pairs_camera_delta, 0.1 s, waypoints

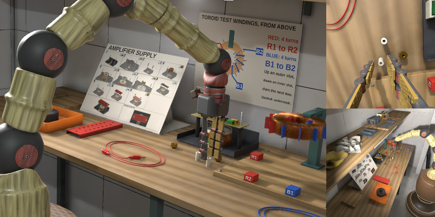R 140 132 1652, -6 97 25, 74 -12 66, 32. Base. Camera 585, 6 -97 -25

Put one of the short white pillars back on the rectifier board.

position x=-1 y=+15 z=+5 rotation rx=+0.1 ry=+0.0 rz=-0.1 grip=-25 | base forward=+0 left=-1 turn_left=+0.0
